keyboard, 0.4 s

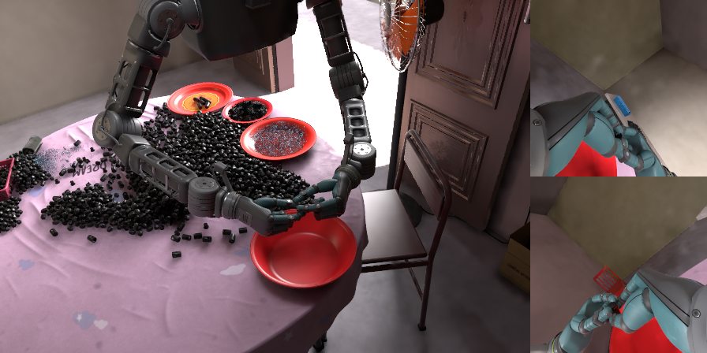R 14 676 724, 93 19 30, 31 1 -95, 3, tips 16 34 124, 16 60 125, 7 45 65, -10 42 58. L 21 660 724, -96 3 -26, -26 -3 96, 3, tips 16 -32 124, 16 -57 125, 7 -44 68, -10 -41 61. Base. Camera 807, -6 62 78, 100 9 0

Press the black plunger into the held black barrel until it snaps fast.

R> x3 L> d1 f2 x3
